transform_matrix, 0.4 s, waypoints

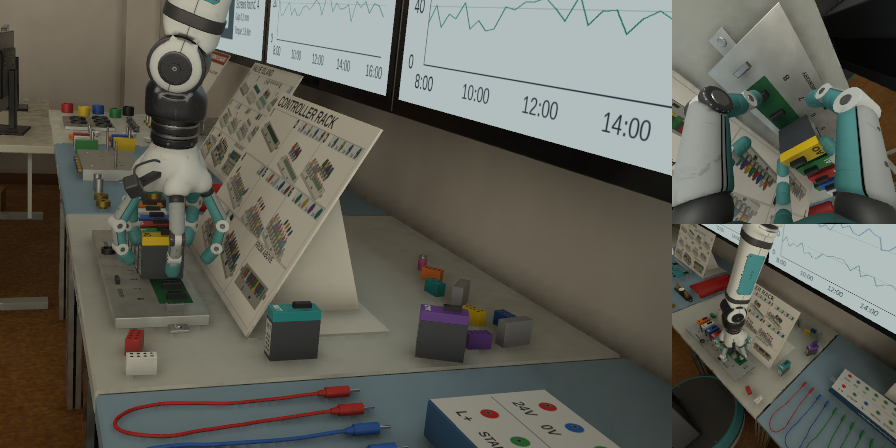R 260 -135 851, 0 14 -99, -3 99 14, 93, tips 0 -53 147, 50 -16 146, 34 44 147, -34 44 147, -51 -16 146. Base. Camera 124 -1185 1160, 32 92 -24, 95 -31 9
matrix: -1.000 -0.027 -0.003 0.260 -0.027 0.989 0.144 -0.135 -0.001 0.144 -0.990 0.851; gripper: 0.093; thumb: 0.000 -0.053 0.147; index: 0.050 -0.016 0.146; middle: 0.034 0.044 0.147; ring: -0.034 0.044 0.147; little: -0.051 -0.016 0.146
base: 0.000 0.000 0.000

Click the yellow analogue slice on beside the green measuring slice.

matrix: -1.000 -0.027 -0.003 0.260 -0.027 0.989 0.145 -0.135 -0.001 0.145 -0.989 0.845; gripper: 0.078; thumb: 0.000 -0.053 0.146; index: 0.051 -0.016 0.146; middle: 0.004 0.039 0.141; ring: -0.004 0.040 0.141
base: 0.000 0.000 0.001
